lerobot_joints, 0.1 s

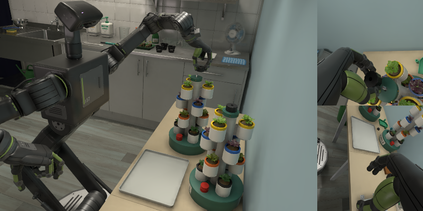R joints 114 118 -87 114 122 -97 -53, 222 -452 262, 0 -1 -100, 51 86 -1, 66, tips 15 6 124, 24 87 126, 6 87 126, -10 40 66, -22 39 60. L joints 140 41 -116 96 89 -94 84, 503 262 417, 0 1 -100, -78 -63 -1, 29, tips 17 -23 124, 24 -67 126, 6 -68 125, -10 -43 56, -22 -41 51. Torso joints 382. Base. Camera 658 -814 734, -28 86 -44, 94 33 6
{"right_j1.pos": 114.4, "right_j2.pos": 117.7, "right_j3.pos": -87.5, "right_j4.pos": 114.4, "right_j5.pos": 121.6, "right_j6.pos": -96.7, "right_j7.pos": -53.5, "right_grip.pos": 69, "right_thumb_x.pos": 15.0, "right_thumb_y.pos": 5.9, "right_thumb_z.pos": 124.4, "right_index_x.pos": 24.0, "right_index_y.pos": 87.4, "right_index_z.pos": 125.8, "right_middle_x.pos": 6.3, "right_middle_y.pos": 87.4, "right_middle_z.pos": 125.6, "right_ring_x.pos": -10.0, "right_ring_y.pos": 39.9, "right_ring_z.pos": 65.6, "right_little_x.pos": -21.6, "right_little_y.pos": 38.7, "right_little_z.pos": 60.0, "left_j1.pos": 140.3, "left_j2.pos": 41.1, "left_j3.pos": -116.0, "left_j4.pos": 96.2, "left_j5.pos": 89.4, "left_j6.pos": -93.6, "left_j7.pos": 84.1, "left_grip.pos": 30, "left_thumb_x.pos": 17.1, "left_thumb_y.pos": -23.2, "left_thumb_z.pos": 124.4, "left_index_x.pos": 23.6, "left_index_y.pos": -67.0, "left_index_z.pos": 125.7, "left_middle_x.pos": 6.4, "left_middle_y.pos": -67.7, "left_middle_z.pos": 125.0, "left_ring_x.pos": -9.9, "left_ring_y.pos": -43.2, "left_ring_z.pos": 55.7, "left_little_x.pos": -21.6, "left_little_y.pos": -41.4, "left_little_z.pos": 51.0, "t1.pos": 382.0, "forward.pos": 0.0, "left.pos": 0.0, "turn_left.pos": 0.0}

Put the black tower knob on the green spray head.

{"right_j1.pos": 114.4, "right_j2.pos": 117.7, "right_j3.pos": -87.5, "right_j4.pos": 114.4, "right_j5.pos": 121.6, "right_j6.pos": -96.7, "right_j7.pos": -53.5, "right_grip.pos": 69, "right_thumb_x.pos": 15.4, "right_thumb_y.pos": 5.7, "right_thumb_z.pos": 124.4, "right_index_x.pos": 24.0, "right_index_y.pos": 87.3, "right_index_z.pos": 125.8, "right_middle_x.pos": 6.3, "right_middle_y.pos": 87.8, "right_middle_z.pos": 125.8, "right_ring_x.pos": -10.0, "right_ring_y.pos": 39.9, "right_ring_z.pos": 65.7, "right_little_x.pos": -21.2, "right_little_y.pos": 39.2, "right_little_z.pos": 59.6, "left_j1.pos": 140.2, "left_j2.pos": 40.9, "left_j3.pos": -115.3, "left_j4.pos": 97.8, "left_j5.pos": 90.3, "left_j6.pos": -93.9, "left_j7.pos": 86.2, "left_grip.pos": 15, "left_thumb_x.pos": 20.1, "left_thumb_y.pos": -56.0, "left_thumb_z.pos": 112.8, "left_index_x.pos": 22.0, "left_index_y.pos": -49.5, "left_index_z.pos": 120.3, "left_middle_x.pos": 5.8, "left_middle_y.pos": -52.7, "left_middle_z.pos": 119.1, "left_ring_x.pos": -10.1, "left_ring_y.pos": -43.0, "left_ring_z.pos": 55.6, "left_little_x.pos": -21.0, "left_little_y.pos": -40.9, "left_little_z.pos": 51.4, "t1.pos": 382.0, "forward.pos": 0.0, "left.pos": 0.1, "turn_left.pos": 0.0}
